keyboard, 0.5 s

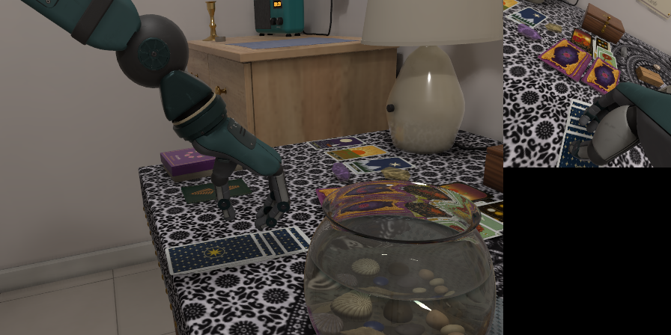R -22 248 547, -14 97 20, 99 15 -7, 26, tips 15 26 125, 21 67 125, 4 67 125. Base. Camera 290, -2 32 95, 100 6 0

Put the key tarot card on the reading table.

> d4 f19 w2
